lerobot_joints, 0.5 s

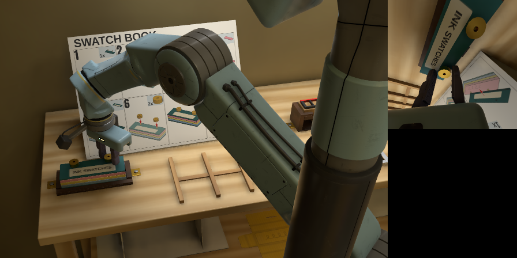R joints -37 51 -2 74 -15 64 65, 569 366 54, 0 1 -100, 75 67 1, 31. Torso joints 425. Base. Camera -272 338 763, 77 -17 -62, -22 -98 0
{"j1.pos": -37.0, "j2.pos": 51.1, "j3.pos": -2.4, "j4.pos": 74.3, "j5.pos": -14.6, "j6.pos": 63.6, "j7.pos": 64.9, "grip.pos": 42, "t1.pos": 425.3, "forward.pos": 0.0, "left.pos": 0.0, "turn_left.pos": 0.0}

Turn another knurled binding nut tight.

{"j1.pos": -29.3, "j2.pos": 50.5, "j3.pos": 13.4, "j4.pos": 77.1, "j5.pos": -29.4, "j6.pos": 62.9, "j7.pos": 8.6, "grip.pos": 43, "t1.pos": 425.3, "forward.pos": 0.0, "left.pos": 0.0, "turn_left.pos": 0.0}
